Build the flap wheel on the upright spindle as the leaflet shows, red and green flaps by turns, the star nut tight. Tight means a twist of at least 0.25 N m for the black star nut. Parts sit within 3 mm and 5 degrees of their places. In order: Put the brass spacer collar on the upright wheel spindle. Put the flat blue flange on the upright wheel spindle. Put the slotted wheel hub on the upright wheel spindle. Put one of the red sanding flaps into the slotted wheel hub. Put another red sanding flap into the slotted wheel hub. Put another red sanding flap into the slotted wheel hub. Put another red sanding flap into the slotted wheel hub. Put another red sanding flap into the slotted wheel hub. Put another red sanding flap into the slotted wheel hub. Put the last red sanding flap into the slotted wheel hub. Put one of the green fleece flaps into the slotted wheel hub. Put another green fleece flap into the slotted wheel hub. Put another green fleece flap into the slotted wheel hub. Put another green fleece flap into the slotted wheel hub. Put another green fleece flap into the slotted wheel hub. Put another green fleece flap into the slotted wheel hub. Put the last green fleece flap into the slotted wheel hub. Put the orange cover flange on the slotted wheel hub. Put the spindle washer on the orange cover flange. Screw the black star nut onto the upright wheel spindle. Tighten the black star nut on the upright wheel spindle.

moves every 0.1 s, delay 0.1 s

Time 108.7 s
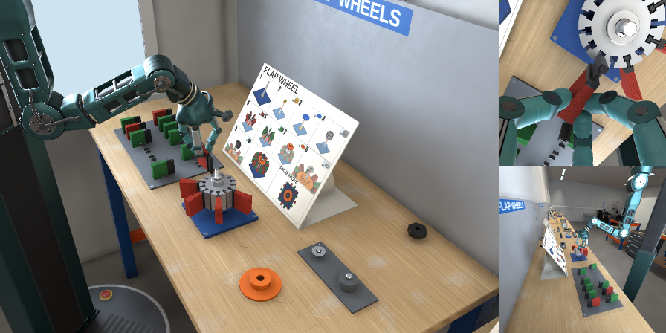C534 R472654498506600503416506446011t500479652i509505651m490506651e392616474

R500504499i497491496m502492497
R500505499t500514493i497491496m501492497
R500505500i497491496m501492497
R500504500i497491497m501492498
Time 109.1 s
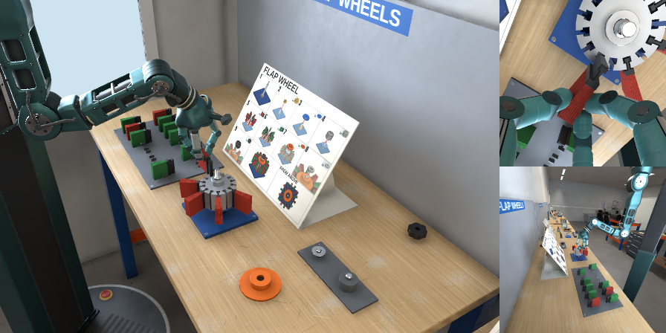C534 R472656497507600504416508446011t500479652i509505651m490506650e390616473

R500504500i497491497m502492498
Ri497491497m502492498
Ri497491497m502492498
Ri497491497m502492498
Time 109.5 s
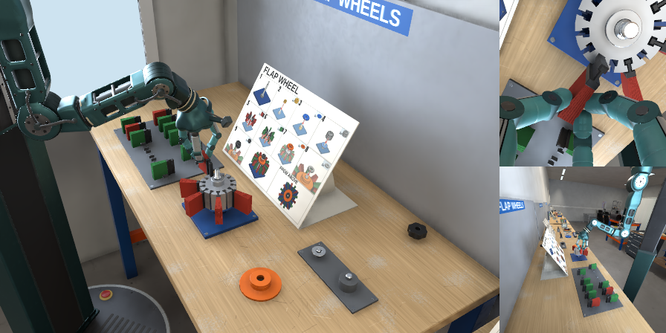C534 R472657497507600504416508446011t500480652i509505651m490506651e390616473

Ri497491496m502492497
Ri497491496m502492497
R500503501499500501500i497491496m502492497
R500506501i497491497m501492498
